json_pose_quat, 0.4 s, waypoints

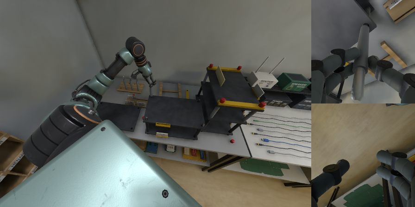R 227 -301 812, 9 -15 -98, 21 97 -12, 36, tips 0 -27 145, 12 26 147, -12 26 147. L 494 414 1107, 24 -12 -96, 23 97 -6, 9, tips 0 13 145, 12 -12 146, -12 -14 146. Base. Head 40 50. Camera 112 50 1542, 49 41 -77, 64 -77 0
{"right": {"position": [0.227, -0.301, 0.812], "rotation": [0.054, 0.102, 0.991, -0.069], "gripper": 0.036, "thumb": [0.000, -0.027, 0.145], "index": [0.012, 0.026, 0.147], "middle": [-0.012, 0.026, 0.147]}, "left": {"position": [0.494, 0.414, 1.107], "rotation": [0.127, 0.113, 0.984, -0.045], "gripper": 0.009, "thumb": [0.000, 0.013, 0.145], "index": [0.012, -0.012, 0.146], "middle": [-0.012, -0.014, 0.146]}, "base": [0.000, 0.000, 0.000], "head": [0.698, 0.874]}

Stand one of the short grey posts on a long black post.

{"right": {"rotation": [0.055, 0.102, 0.991, -0.068]}, "left": {"position": [0.493, 0.414, 1.090], "rotation": [0.128, 0.113, 0.984, -0.045], "gripper": 0.000, "thumb": [0.000, 0.004, 0.141], "index": [0.012, -0.006, 0.144], "middle": [-0.012, -0.006, 0.143]}}
